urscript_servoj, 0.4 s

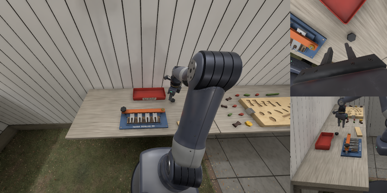R joints 9 32 87 0 60 -65, 504 -70 114, 1 -1 -100, 83 -56 1, 41. Torso joints 499. Base. Camera 20 150 673, 66 -2 -75, -4 -100 0
servoj([0.1551, 0.5616, 1.5193, -0.0056, 1.0523, -1.1328])
rq_move(159)
set_torso([0.499])
set_base([0.000, 0.000, 0.0000])

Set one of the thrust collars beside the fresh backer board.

servoj([0.0251, 0.4101, 1.7828, -0.0010, 0.9468, -0.4308])
rq_move(175)
set_base([0.000, 0.000, -0.0001])
